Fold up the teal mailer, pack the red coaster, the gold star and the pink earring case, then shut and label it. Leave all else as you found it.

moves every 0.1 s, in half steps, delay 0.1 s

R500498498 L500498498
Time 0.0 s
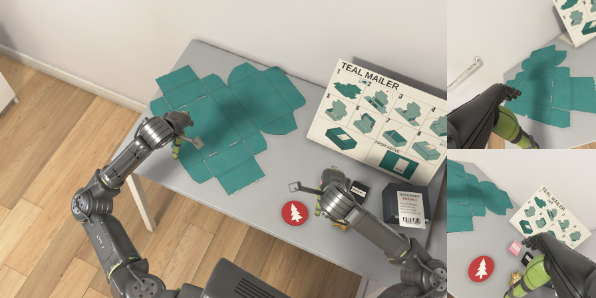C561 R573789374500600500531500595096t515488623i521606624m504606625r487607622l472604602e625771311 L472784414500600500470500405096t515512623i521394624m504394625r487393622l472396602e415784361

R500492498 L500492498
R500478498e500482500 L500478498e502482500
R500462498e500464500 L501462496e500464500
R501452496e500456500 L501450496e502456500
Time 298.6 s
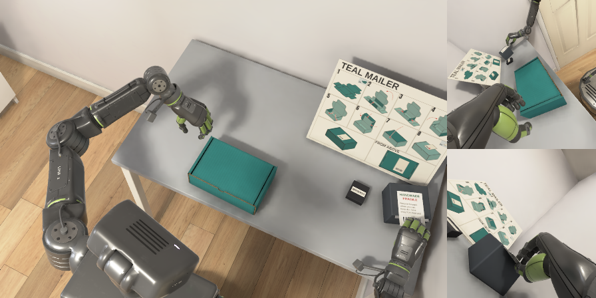C561 R644816361556543570505413549000t515540624i521556626m504553625r488548622l473551610e588769265 L479796428500600499405500530035t515478624i521428625m504428625r488426622l472425609e396767402

hold
Ri500492497
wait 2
R497494493
R496488489
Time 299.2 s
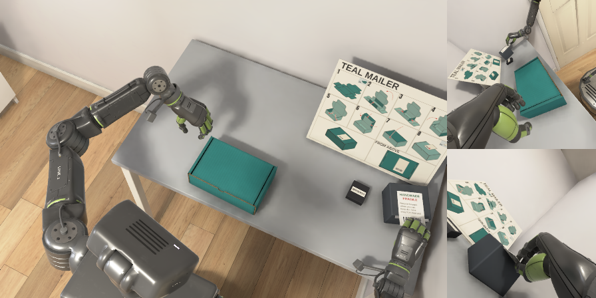C561 R644816361556543570505413549000t515541623i521555626m504552625r488548622l473551610e588769265 L479796428500600499405500530035t515478624i521428625m504428625r488426622l472425609e396767402

R496480483
R494472474i499492497m501496498l500499500
R491466467r500498499
R493464470
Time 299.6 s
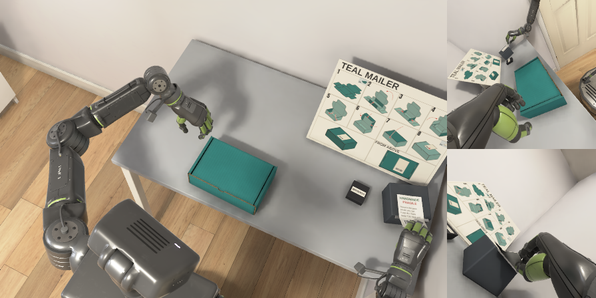C561 R644812357556544570505413550000t515541623i521553625m504552625r488548622l473550610e588766261 L479796428500600499405500531035t515478624i521428625m504428625r488426622l472425609e396767402

R493460470
R489454469
R484442463
R479430458
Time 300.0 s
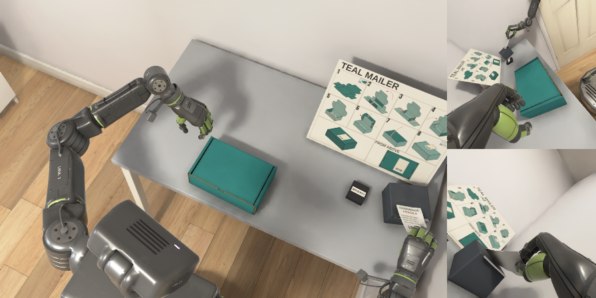C561 R642803350556544570505413550000t515541623i521553625m505552625r488547621l473550610e586760252 L479797428500600499405500530035t515478624i521428625m504428625r488426622l472425609e396767402

R477426456
R479432458
R487456476
hold
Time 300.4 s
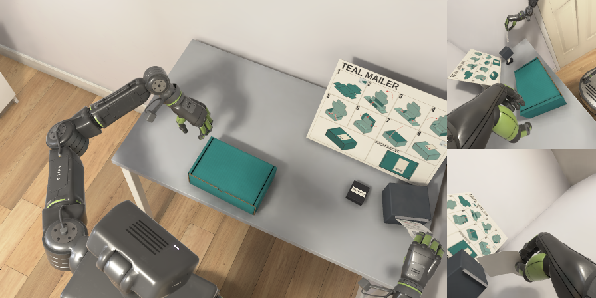C561 R638789341557544570505413550000t515541623i521553625m505552625r488547621l473550610e581751239 L479796428500600499405500530035t515478624i521428625m504428625r488426622l472425609e396767402

hold
R498498500
R489496502
R456494521500504498500 L498498498
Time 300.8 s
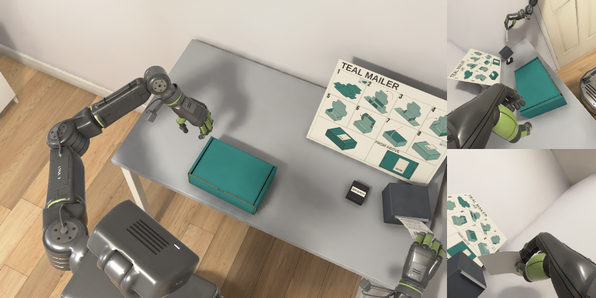C561 R638788341556544570505413550000t515541623i521553625m505552625r488547621l473550610e580750238 L480797428500600499405500531035t515478624i521428625m504428625r488426622l472425609e396767402

R424494544500506498500 L502500498
R409494555498508498500 L504502499
R407494557498508498500t500507498i500495498m500495497 L506502499
R407494555499508496500 L507500497
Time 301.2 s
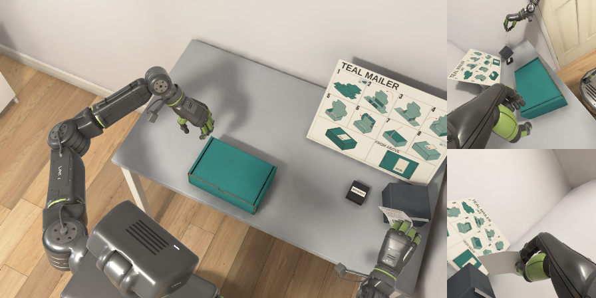C561 R622788351560543567507413550000t515541623i521553625m505552625r488547621l473550610e581751240 L480797428500600499405500530035t515478624i521428625m504428625r488426622l472425609e397768402

R407494555499508496500 L507498497
R407492555499508496500 L505498497
R407494555499506496500 L505500497
R407494555498506498500e520540585 L505500497
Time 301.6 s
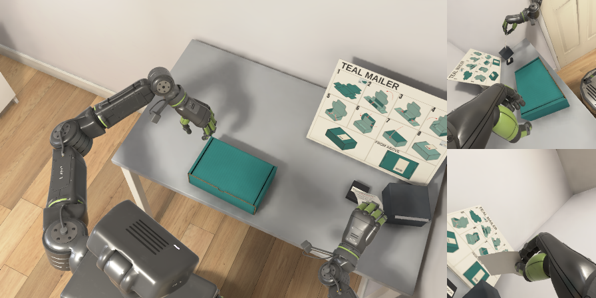C561 R602787363565542563507414550000t515541624i521553625m504551624r488547621l473550610e586758250 L482797428500600499405500531035t515478624i521428625m504428625r488426622l472425609e398768402

R407494555498508498500e518536599 L504500499
R406492552499508496500 L504500499
R404494552499508496500 L505500497
R403496546501508496500 L505500497
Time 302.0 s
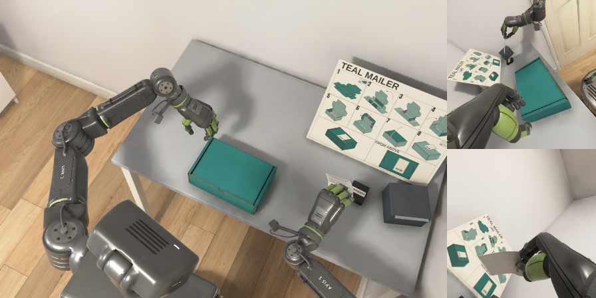C561 R582786376569541559508414550000t515541624i521553625m504551624r488547621l473550610e589766270 L484798427500600499405500530035t515478624i521428625m504428625r488426622l472425609e399768402

R402498541501508496500 L507498497
R399500538498508498500e464546623 L507498497
R400500534498508498500 L505500497
R398500532499506496500e436562602 L505500497
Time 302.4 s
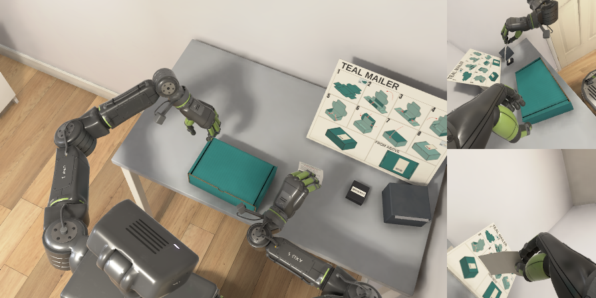C561 R561786385574540554510414550000t515541624i521553625m504551624r488547621l473550610e585778296 L486798427500600499405500531035t515478624i521428625m504428625r488426622l472425609e401768402

R396502532501508496500e419584586 L505500497
R399502530500508498500e405588573 L507498497
R399502528498508498500e394584560 L507500495
R399502528499508496500e384578549 L507500495
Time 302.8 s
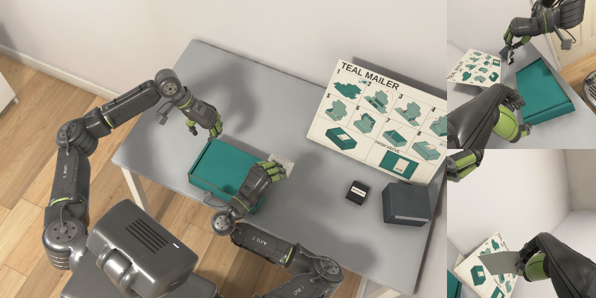C561 R538787392578539549511414550000t515541624i521553625m504551624r488547621l473550610e567794316 L487798427500600499405500530035t515478624i521428625m504428625r488426622l472425609e402768403

R399500530501506496500e378568540 L507500495
R399502530501506496500e372560530 L507498495502498500500
R405508528501508496500e382540524 L507498497e504494501
R429526523 L509498496500500500500e506494501
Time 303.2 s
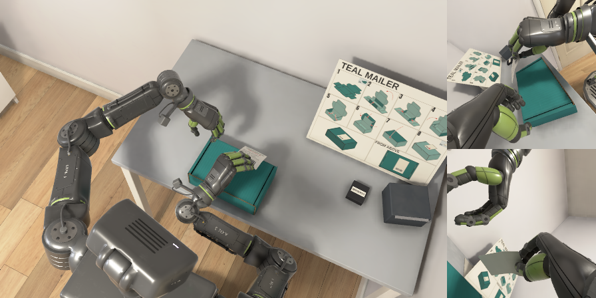C561 R516788399582537544512414550000t515541624i521553625m504551624r488547621l473550610e540810326 L488799427500600500405500530035t515478624i521428625m504428625r488426622l472425609e403769403

R457542517500502500500 L509500496
R484532509
hold
hold
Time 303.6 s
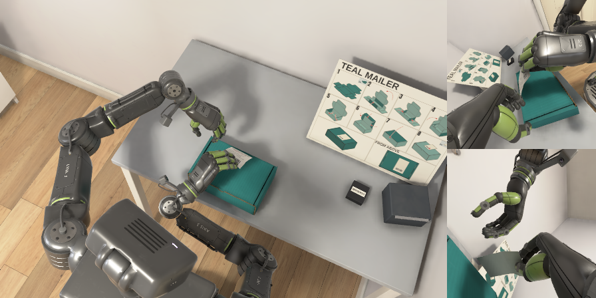C561 R508795403583537542512414550000t515541624i521553625m504551624r488547621l473550610e527813328 L490799427500600500405500530035t515478624i521428625m504428625r488426622l472425609e404768403

R501498496
hold
hold
R503498497 L503498497
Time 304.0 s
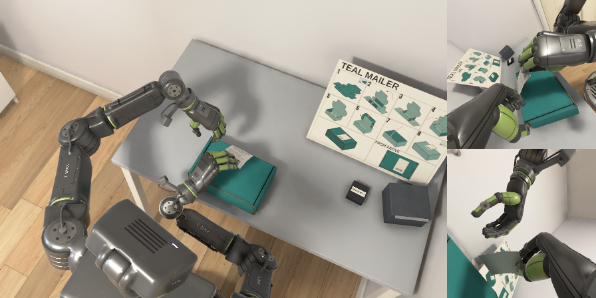C561 R508795403583537542512414550000t515541624i521553625m504551624r488547621l473550610e528813328 L490799426500600500405500530035t515478624i521428625m504428625r488426622l472425609e404768403

R505498497 L505498497
hold
hold
hold
R500516492e491514484
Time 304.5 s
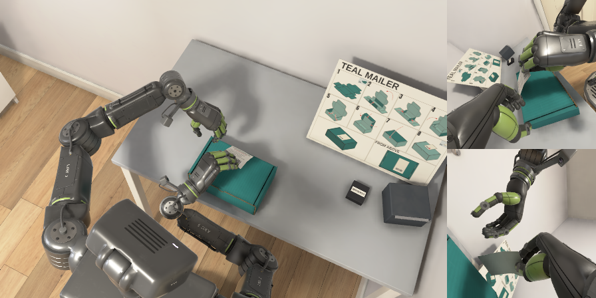C561 R509795403583537542512414550000t515541624i521553625m504551624r488547621l473550610e528813327 L490799426500600500405500530035t515478624i521428625m504428625r488426622l472425609e404768403

R497532487e482528469 L506498493
R492534480e484526470 L531506480
R491532477e484524472 L559514468
R493532478e485520474 L572516463
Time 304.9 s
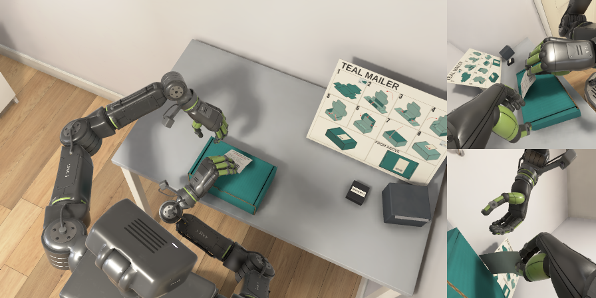C561 R507800400583537542512414550000t515541624i521553625m504551624r488547621l473550610e525817323 L493800425500600500405500530035t515478624i521428625m504428625r488426622l472425609e406768403

R494534480e485520474 L572518461
R493532484e487516476 L564522463
R494528488 L557528468
R497514493 L543532475
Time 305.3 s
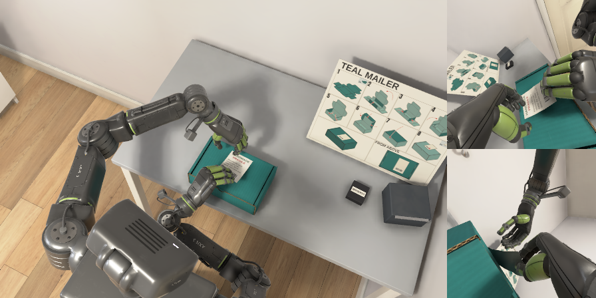C561 R506808397583537542512414550000t515541624i521553625m504551624r488547621l473550610e523822316 L508805417500600499405500530035t515478624i521428625m504428625r488426622l472425609e417770403

L529538482
L515536489
L505530495
L500516498
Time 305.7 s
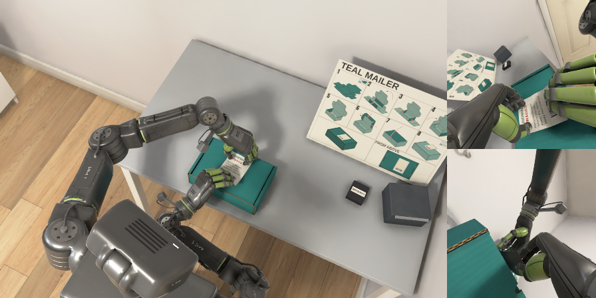C561 R506810396583537542512414550000t515541624i521553625m504551624r488547621l473550610e522822315 L515813414500600499405500530035t515478624i521428625m504428625r488426622l472425609e423774401

Lm500498501
hold
Lt500500501i500498501
Rt500505499i500496499m500497499 Lm500497502
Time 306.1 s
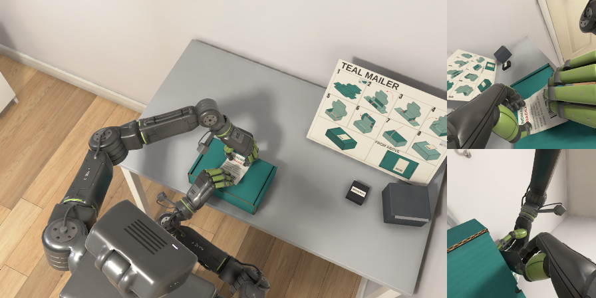C561 R506810396583537542512414550000t515541624i521553625m504551624r488547621l473550610e522822316 L515814413501600500405501530035t515479624i521429625m504429624r488426622l472425609e423775401

Rt500502500i500499500m500499500
Rt500499500i500501500m500501500r500501500l500501500
R500500498t500497500i500503500m500503500r500504500l500504500 Lt499500500i500497500m500496501
Rt500495500i500505500m500505500r500506500l500505500
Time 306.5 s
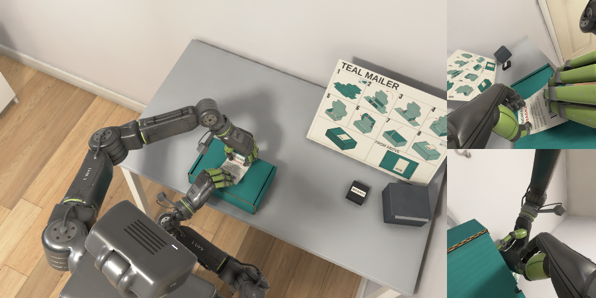C561 R505810396583537542512414550000t515540624i521554625m504552625r488547621l473550610e522822316 L515813413501600500405501530034t515478624i521429626m504429625r488426622l472425609e423775401

Rt500491500i500507500m500509500r500513500l500512500 Lt499501500
Rt499490500m500508500
Rt499491500r500509500l501506499 Lm500496502
Rt498494500i500502500r500505501l500505500 Lm500495502
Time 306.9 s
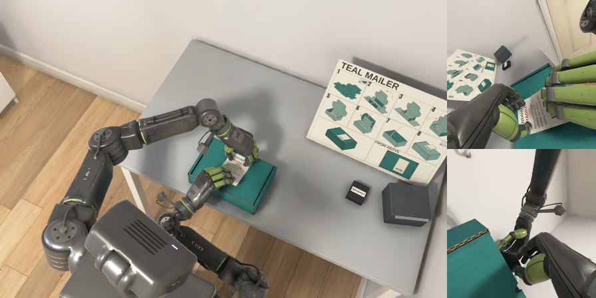C561 R505810396583537542512414550013t516533624i521561625m504560625r488558621l473560610e522822315 L515813413501600500405501530035t515478624i521428625m504429625r488426622l472425609e423775401

Rt498496500
Rt497498500 Lm499495502
hold
Rt497500500 Lm499494502
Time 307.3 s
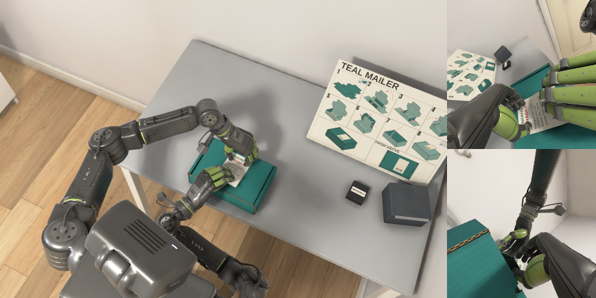C561 R505810396583537543512414550020t516528624i521562625m504562625r488563622l473565610e522822316 L515813413501600500405501530035t515478624i521427625m504429625r488426622l472425609e423775401

Rt497500500
R501498496t497501500 Lt498502501
R496498489t497501500
R491498477t497501500e489510483 Lm500494503
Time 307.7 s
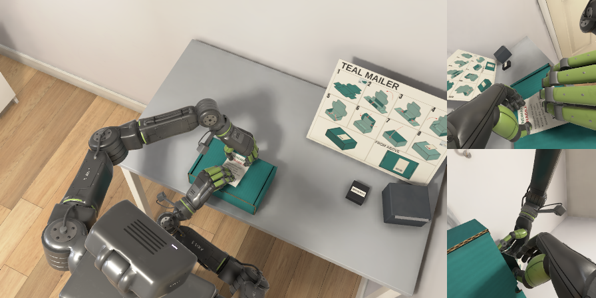C561 R505810396583537542512414550019t516529624i521562625m504562625r488563622l473565610e522822316 L515813413501600500405501530036t515478625i521427625m504428625r488426622l472425609e423775401

R480496461t496501500e485516476 Li500501500
R474494445e479522465
R479496438502498502500t498501500e480528442 Lt499500500m500496502
R497496440503492505500t501501500e501524434 Lt499500499
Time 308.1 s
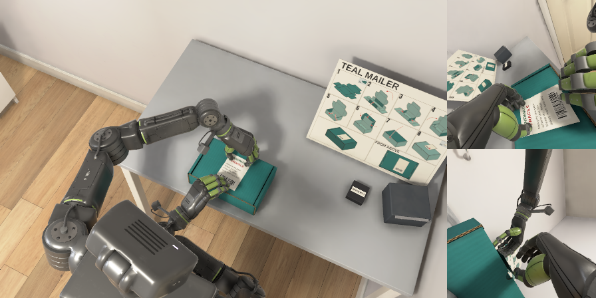C561 R501810387582537543512414550018t513530624i521562625m504562625r488563622l473565610e520825310 L516813413501600500405501530038t515480625i521427625m504426626r488426622l472425609e423775401

R530496449504484511500t502501500 Lt499500499m500497501
R559496458507478516500 Lm500498501
R570496463506476518500
R570496465506474518500
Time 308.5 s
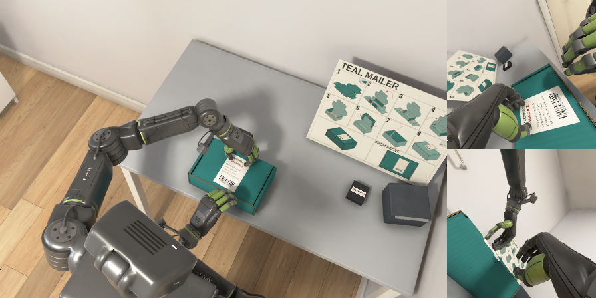C561 R508809377572542555514414549017t514531624i521562625m504562625r488563622l473565610e528829296 L515813413502600500405502530038t514480624i521427625m504426625r488426622l472425609e423775401

R568496464508474518500e609468435 Lt500499500m500499501
R568494464508474518500e612452431 Li500501500
R567494466506474518500e609438428 Lt501494499i500503499m500501500
R569496467506474518500e604422423 Lt501491499i500505499m500503500
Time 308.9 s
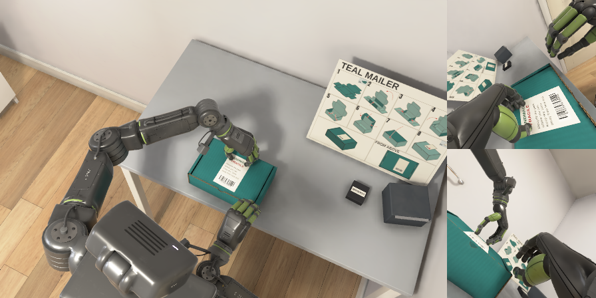C561 R523809370553548570516413547017t515531624i521562625m504562625r488563622l473565610e551822281 L516813413501600500405501530038t514480624i521428625m504426625r488426622l472425609e423775401

R569496467509474516500e598406420
R563496467507476516500e582398427 L494512501t501493499m500503500
R537496480502486511500e547432457 Li500500501
R510498492 Lt500499500i500498500
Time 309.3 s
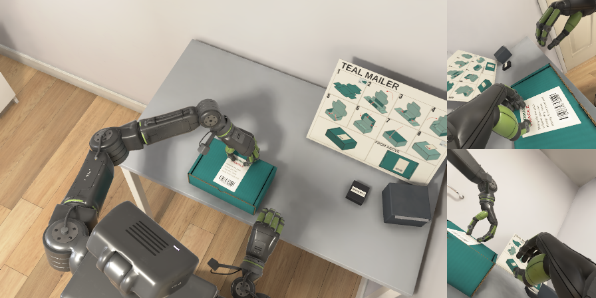C561 R536808363533550580518413547017t515531624i521562625m504562625r488563622l473565610e573802264 L516814413501600500405501530028t515473623i521432625m504428624r488426622l472425609e423775401

Lt500502501m500501501
Lt500504501
Li500498501
Lt499505501m500500501
R497500503 Lt499505501
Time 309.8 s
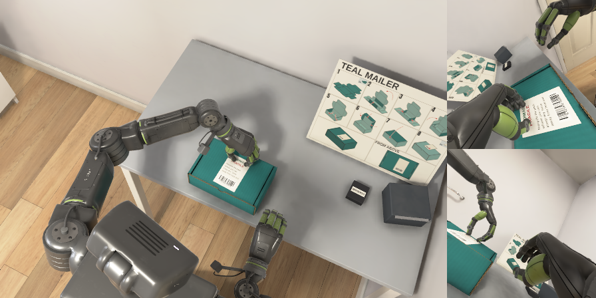C561 R536808362532550580519414547017t515531624i521562625m504562625r488563622l473565610e575799262 L516814413501600500405501530028t516472623i521430625m504428625r488426622l472425609e423775401

Li500498500
R497498503502500500500 Lt500504500
hold
hold
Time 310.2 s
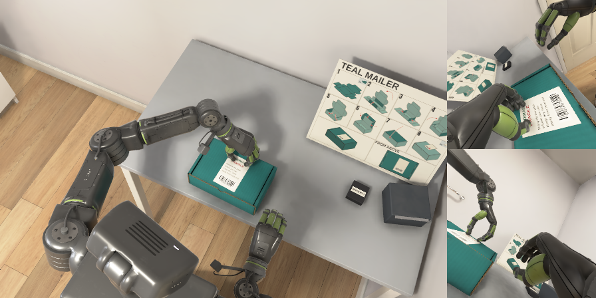C561 R536808363532550581519413546017t515531624i521562625m504562625r488563622l473565610e574800262 L516813413501600500405501530030t515473624i521429625m504428625r488426622l472425609e423775401

Lt500503501
L491502502
L491482502
L486474491
